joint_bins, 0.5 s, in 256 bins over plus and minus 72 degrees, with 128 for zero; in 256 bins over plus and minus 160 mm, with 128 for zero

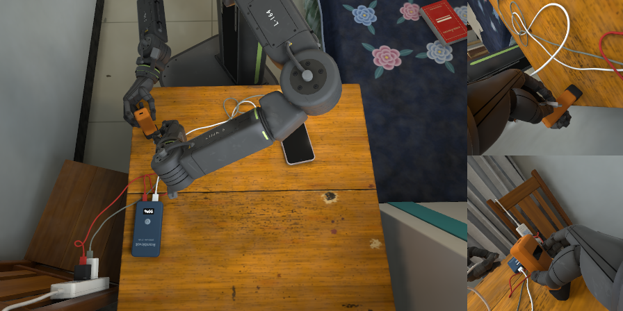R joints 8 -2 -67 91 -52 -26 141, 356 260 730, 12 97 -20, 99 -12 3, 29, tips 13 19 104, 20 61 105, 5 60 105, -8 34 49, -18 34 45. L joints 98 91 -122 104 -46 73 -20, 352 342 776, 45 -73 -52, 87 23 43, 0, tips 13 -37 103, 22 -47 105, 4 -43 103, -8 -36 47, -18 -35 43. Torso joints 595. Base. Camera 364 714 1551, -17 -29 -94, -85 53 0

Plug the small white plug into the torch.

128 128 128 128 128 128 128 46 128 130 127 128 127 128 128 127 128 128 129 127 128 129 127 122 140 121 134 168 111 120 0 129 124 124 127 131 126 128 130 126 128 128 128 128 128 128 128 128 128 128
